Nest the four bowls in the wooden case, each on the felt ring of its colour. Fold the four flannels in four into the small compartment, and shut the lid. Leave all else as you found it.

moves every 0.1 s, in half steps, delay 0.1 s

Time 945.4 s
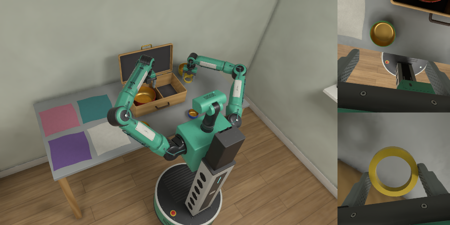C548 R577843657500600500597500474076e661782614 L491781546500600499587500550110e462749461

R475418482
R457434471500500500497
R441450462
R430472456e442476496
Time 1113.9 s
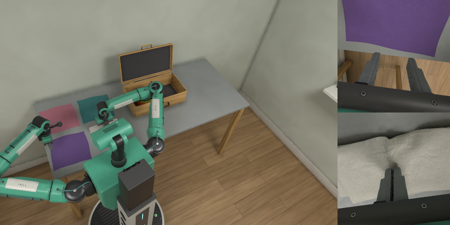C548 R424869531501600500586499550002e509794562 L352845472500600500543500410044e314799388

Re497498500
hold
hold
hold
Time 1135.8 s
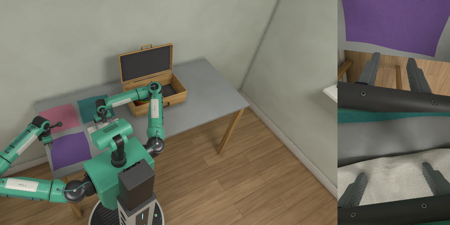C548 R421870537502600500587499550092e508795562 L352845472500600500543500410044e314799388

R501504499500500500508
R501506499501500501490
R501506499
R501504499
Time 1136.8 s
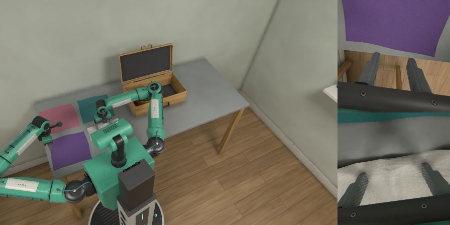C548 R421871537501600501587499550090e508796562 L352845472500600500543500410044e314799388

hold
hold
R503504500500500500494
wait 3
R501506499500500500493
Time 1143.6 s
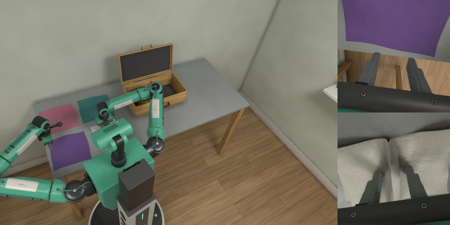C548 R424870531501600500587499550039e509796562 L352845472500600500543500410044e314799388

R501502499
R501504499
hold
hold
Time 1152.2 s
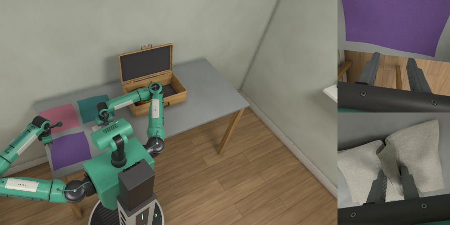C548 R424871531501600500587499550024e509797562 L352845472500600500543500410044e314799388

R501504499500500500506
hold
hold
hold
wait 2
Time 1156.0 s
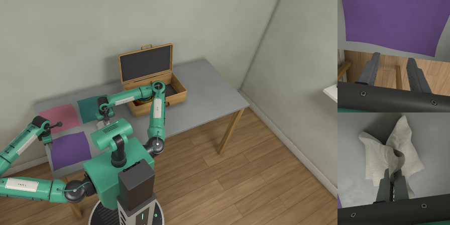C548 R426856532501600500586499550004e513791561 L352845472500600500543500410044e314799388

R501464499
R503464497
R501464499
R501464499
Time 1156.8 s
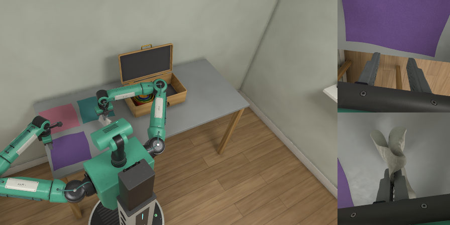C548 R426842532501600500586499550004e514785559 L352845472500600500543500410044e314799388

R503486500
R501490499
hold
hold
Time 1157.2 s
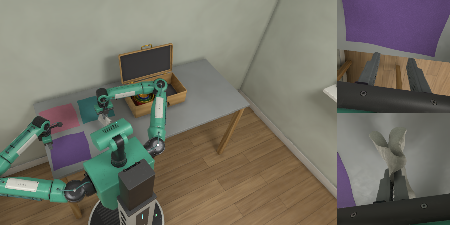C548 R426840532501600500587499550004e515784558 L352845472500600500543500410044e314799388

hold
hold
hold
hold
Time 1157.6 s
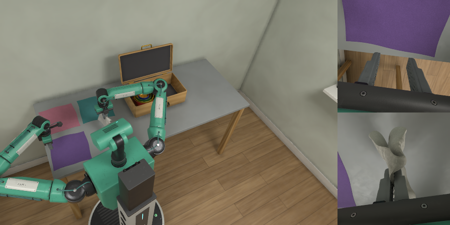C548 R426840532501600500587499550004e514784558 L352845472500600500543500410044e314799388

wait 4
R504494502500502500500
R507490502
R510484505501504501500e509490495
R512478508501506501500
R516470512500508500500
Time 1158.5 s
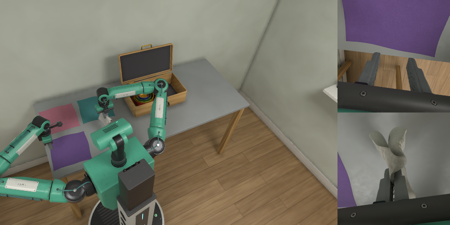C548 R427838533501600500588499548004e517783557 L352845472500600500543500410044e314799388

R521464516500508500500
R525456518500510500500
R527448521500514500500
R531442525501516501500
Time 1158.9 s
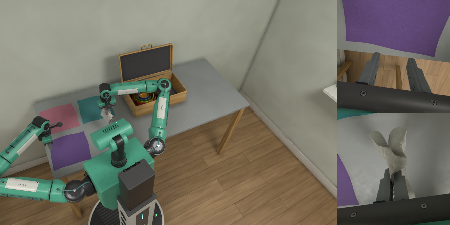C548 R431829537501600500591499541004e523781556 L352845472500600500543500410044e314799388

R537442529501516501500e540486488
R544444533500518500500e542488486
R549448536500522500500e544496489
R555458539500524500500e549502491
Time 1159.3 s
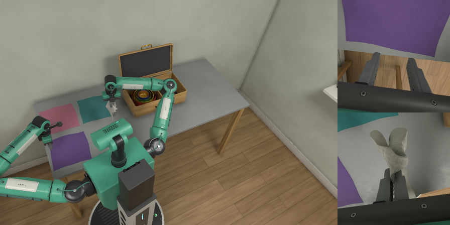C548 R440817544500600500596500529004e533779553 L352845472500600500543500410044e314799388

R561470539500524500500e550506489
R563480542500524500500e553514490
R565486544500524500500e553518490
R566492543500524500500
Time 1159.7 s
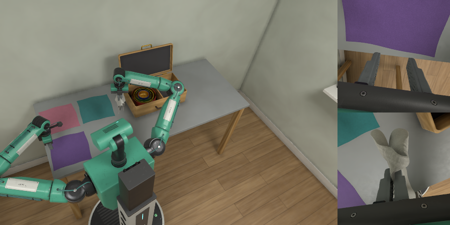C548 R453811553499600500599501511004e545781551 L352845472500600500543500410044e314799388

R567498544500524500500
R567500544500526500500
R568500541501526499500
R566498543501524499500e543520485
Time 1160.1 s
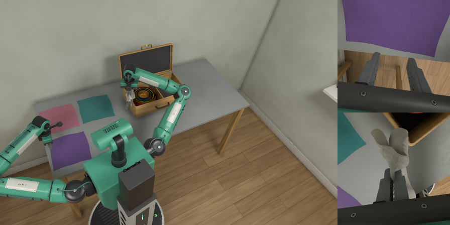C548 R468811563499600500600501492004e556788548 L352845472500600500543500410044e314799388

R566496543500524500500e540520485
R566498543500524500500e536522486
R566498543501524499500e533520486
R566498543501524499500
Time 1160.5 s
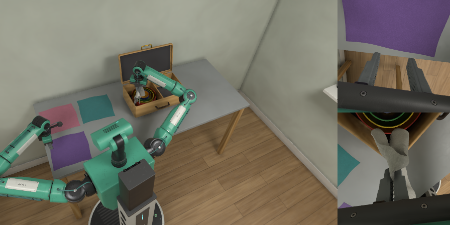C548 R481811572499600500597501476004e563791546 L352845472500600500543500410044e314799388

R566498543500524500500
R566498543500526500500
R566498543500526500500e525512486
R565498541501524499500e523500481
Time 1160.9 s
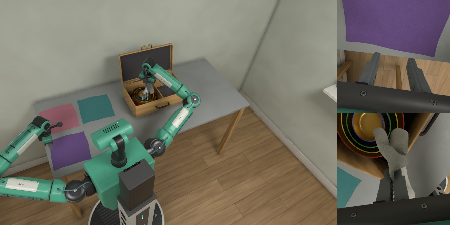C548 R497811583499600500590500456004e571797542 L352845472500600500543500410044e314799388

R565496541501524499500e522496480
R565498541500524500500e519498482
R566498543500524500500e516498485
R566498543501524499500e513498488
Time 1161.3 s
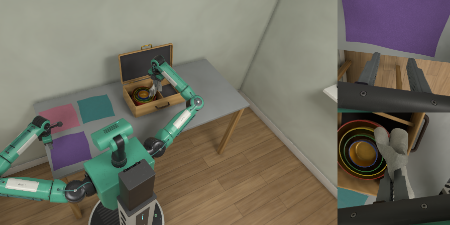C548 R512811593499600499580500440004e576797538 L352845472500600500543500410044e314799388

R566498543501524499500e510498491
R566496543501524499500e506498495
R565498541500524500500e505494493
R565504541500524500500
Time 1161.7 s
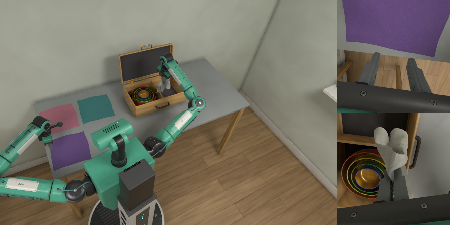C548 R527811602499600500568500427004e578796536 L352845472500600500543500410044e314799388

R563510540501524499500
R556526538501522499500
R550542533501520499500e504528504
R536558521500514500500
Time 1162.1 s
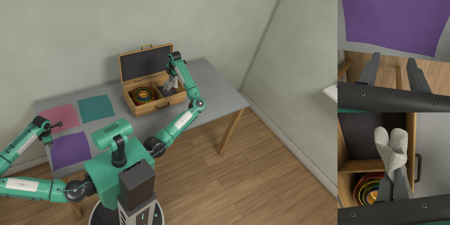C548 R540816611500600500554500416004e579800536 L352845472500600500543500410044e314799388

R521566511501508501500
R510564505
R501558499
R497550497
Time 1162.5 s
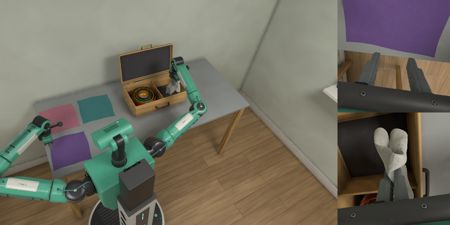C548 R544829614499600500550500413004e582806535 L352845472500600500543500410044e314799388

R497544497
R499534499
R500526497
R500516497
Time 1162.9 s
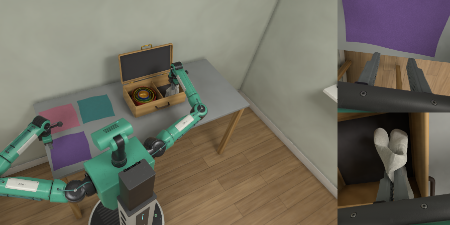C548 R544840614499600500550500413004e584811534 L352845472500600500543500410044e314799388

R500510497
hold
hold
hold
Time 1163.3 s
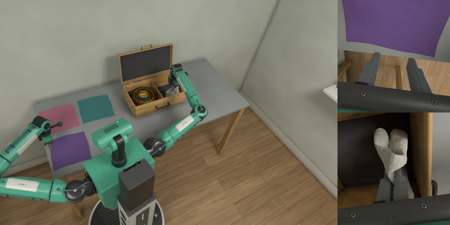C548 R544843614499600500550500413004e584812533 L352845472500600500543500410044e314799388

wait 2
R497496497
hold
R499496496
hold
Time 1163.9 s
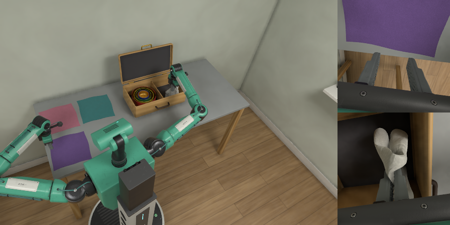C548 R544842614499600500550500413004e584812533 L352845472500600500543500410044e314799388

hold
hold
hold
R499500499
R499502499
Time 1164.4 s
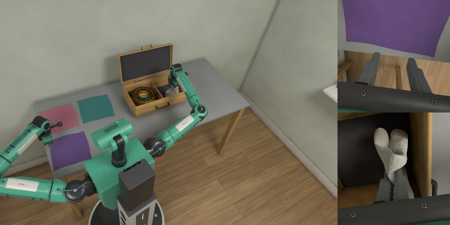C548 R544842614499600500550500413004e584812533 L352845472500600500543500410044e314799388

R497508500
R496514501
R496518504
R494520508
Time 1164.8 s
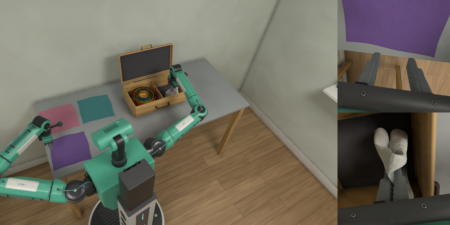C548 R543845615499600500550500413004e584812534 L352845472500600500543500410044e314799388

R491522511
R490520512
R490520512
R489518515
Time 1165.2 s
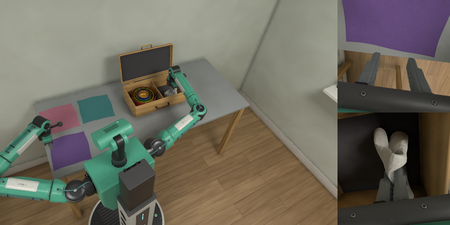C548 R541851618499600500550500413004e582811535 L352845472500600500543500410044e314799388

R489518515
R489518515e482498519
R489518515
R488518516
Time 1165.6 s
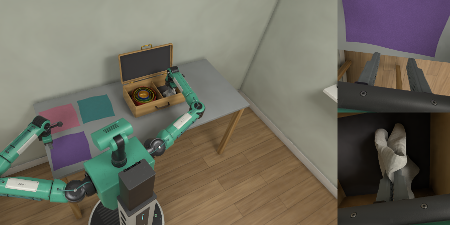C548 R539855622500600500550500413004e579810538 L352845472500600500543500410044e314799388

R488516516
R489516518
R488516516
R488516516
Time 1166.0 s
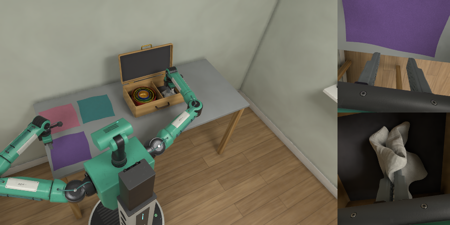C548 R537860626499600500550500413004e575809541 L352845472500600500543500410044e314799388

R489514518
R488512519
R486512518
R486510518
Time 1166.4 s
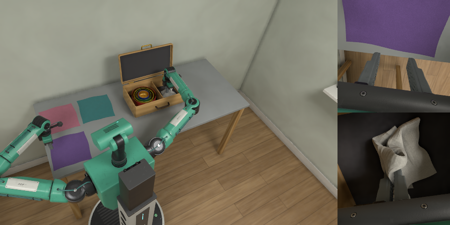C548 R534863630499600500550500413004e572808544 L352845472500600500543500410044e314799388

R488508516
R491506514
R495504510
R496502504
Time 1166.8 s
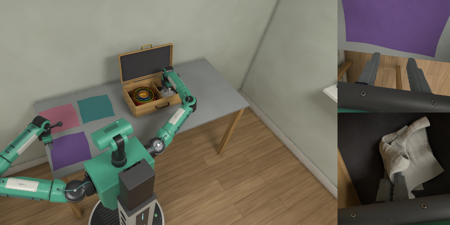C548 R532866635500600500550501413004e566807548 L352845472500600500543500410044e314799388

hold
hold
R500496497
hold
R500496497500500500510
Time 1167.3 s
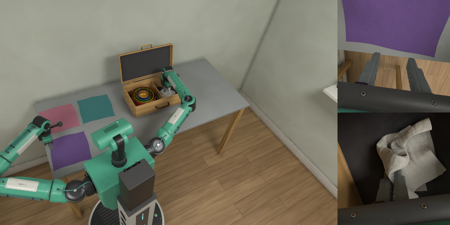C548 R532866635500600501550501413004e566807548 L352845472500600500543500410044e314799388

R499496501500500500509
R496496504500500500511
R493496507506500503500
R494494508511502506510
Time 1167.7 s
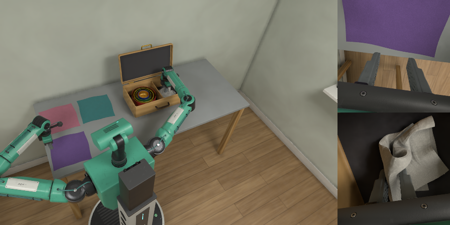C548 R531866636499600502550502413022e565807548 L352845472500600500543500410044e314799388

R495494510512502508500
R491494511514500509500
R490494512517500509500
R491492514517500509500
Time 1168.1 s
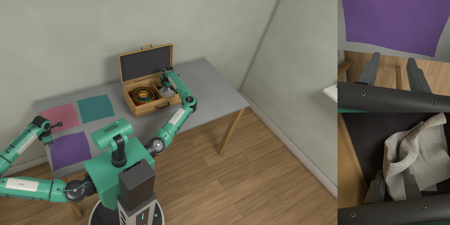C548 R529866639492599512549514414028e569808546 L352845472500600500543500410044e314799388

R491490514517500509500
R490490512517500509500
R492490512515500508500
R492486512512500508500
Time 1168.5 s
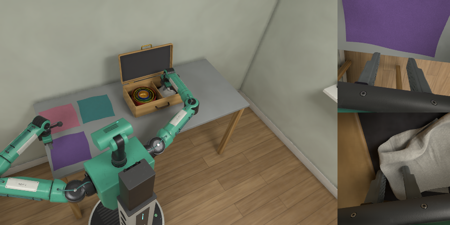C548 R527864643486596524548528416028e572810544 L352845472500600500543500410044e314799388

R493482510507500505500
R494478505
R496478501499500499500
R499482493496500496505
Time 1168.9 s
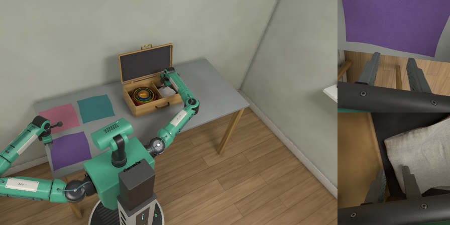C548 R526861645485595526547530417028e571809544 L352845472500600500543500410044e314799388

R501478486492500494500
R501470480485500492505
R500460473479500489500
R500450467478500488505
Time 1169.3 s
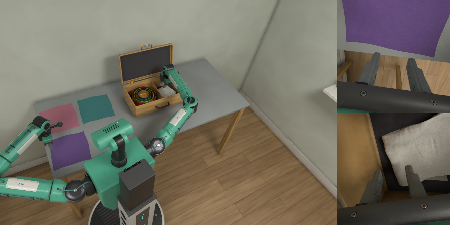C548 R526855641490598516548518414038e568806546 L352845472500600500543500410044e314799388

R500444465479500486500
R499440463479500486500
R496438463486500491500
R492438464493500495500
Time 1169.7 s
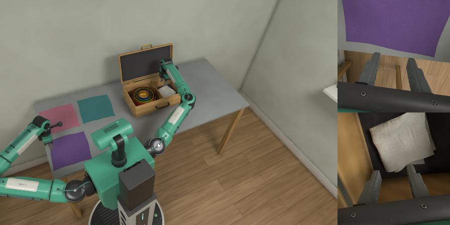C548 R525842634499600502549502413043e564801548 L352845472500600500543500410044e314799388

R493442466496500498500
R491446470499500499503
R493456474
R494466481
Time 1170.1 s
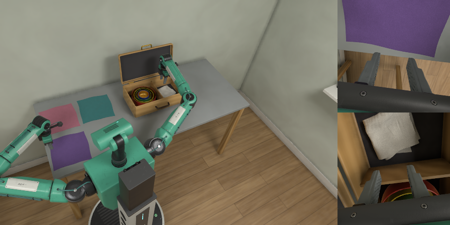C548 R524832628500600501549501413043e565799547 L352845472500600500543500410044e314799388

R496476487
R496484490
R499492493
hold
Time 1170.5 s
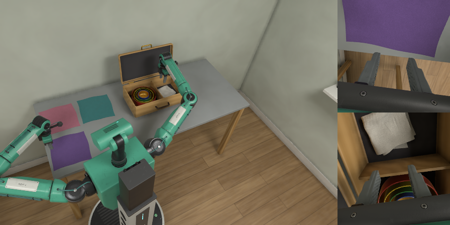C548 R523828626500600500549500413046e565797546 L352845472500600500543500410044e314799388

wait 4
R501500499
R504504499500500500494
R510510502
R515516502500500500494
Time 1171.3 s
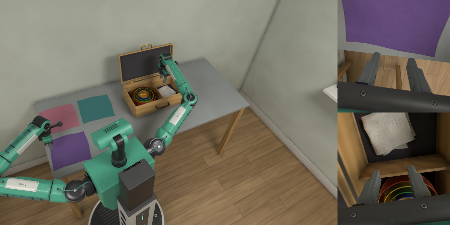C548 R524829626500600500549500413040e566798546 L352845472500600500543500410044e314799388

R520524504
R524530505500500500490
R528536507
R532540508500500500491e509510495
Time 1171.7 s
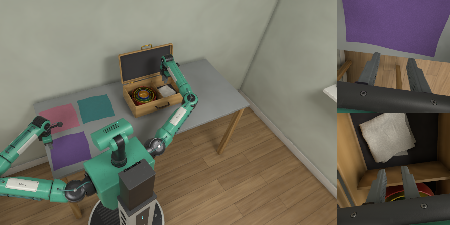C548 R529835628500600500549500413024e568801545 L352845472500600500543500410044e314799388

R534544510
R535544511501500501493
R534548510
R531548507500500500494
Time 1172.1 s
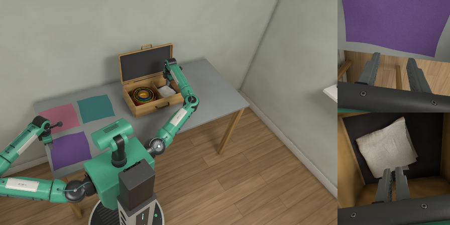C548 R536846631499600500549500413006e570805544 L352845472500600500543500410044e314799388

R525550507
R518550505
R513546502
R506540500
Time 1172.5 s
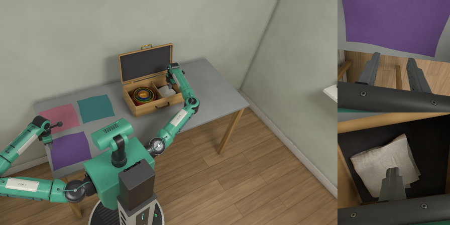C548 R541858632499600500549500413000e572808544 L352845472500600500543500410044e314799388

R501530499
R500524497
R499516496
R500508497
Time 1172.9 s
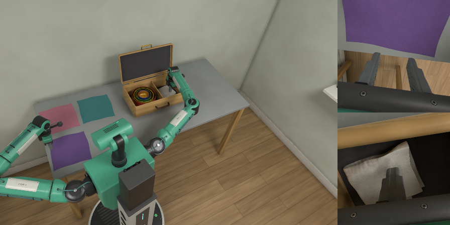C548 R542865633499600500549500413000e572810544 L352845472500600500543500410044e314799388

R499500499
R499498499
hold
hold
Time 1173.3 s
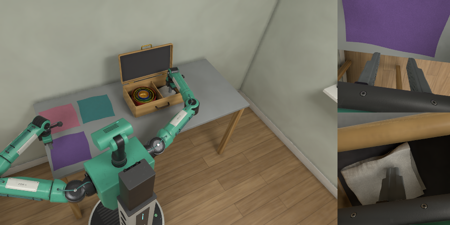C548 R542866633499600500549500413000e572810544 L352845472500600500543500410044e314799388

hold
R500498497
R500500497
R500502497
R500504497
R499506496
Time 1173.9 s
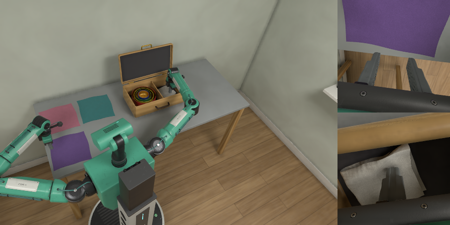C548 R542867633499600500549500413000e572810544 L352845472500600500543500410044e314799388

R499506496
R500504497
R499504499
R499506499
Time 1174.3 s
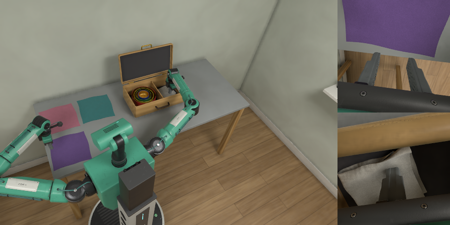C548 R542868632499600500549500413000e572811544 L352845472500600500543500410044e314799388

R500496497
hold
hold
hold
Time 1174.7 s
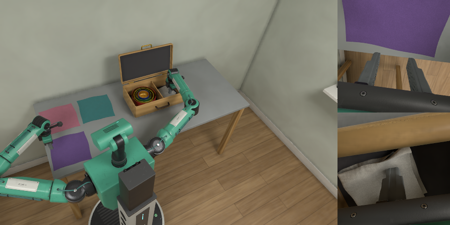C548 R542868633499600500549500413000e572811544 L352845472500600500543500410044e314799388

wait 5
R499500499
R496500501
R491498502
R490498504
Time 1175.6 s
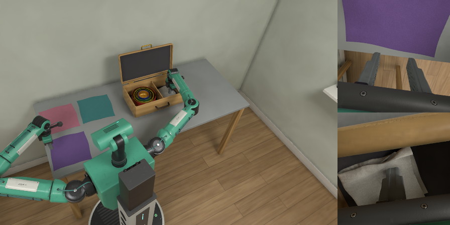C548 R541868633499600500549500413000e571811545 L352844472500600500543500410044e314799388

R489498502
R487498504
R487498504
R487498504
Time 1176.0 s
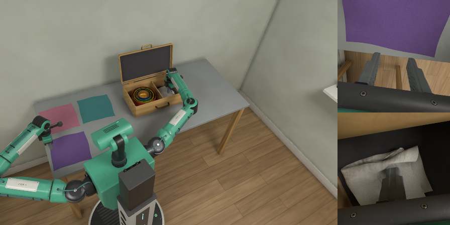C548 R539868634499600500549500413000e570810546 L352845472500600500543500410044e314799388

R490498504
R490498504
R489498502
R490498501
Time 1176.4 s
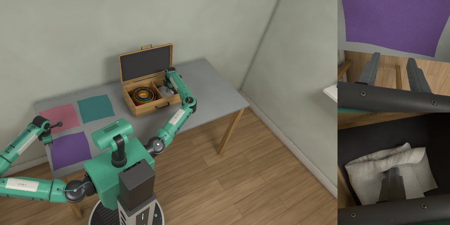C548 R536868635500600500549500413000e567810547 L352845472500600500543500410044e314799388

R494498500
hold
hold
R500494497
R499488499
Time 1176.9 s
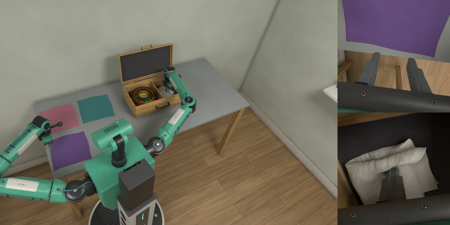C548 R536868636499600500549500413000e567809548 L352845472500600500543500410044e314799388

R499480499
R500472497
R502464496
R500456497
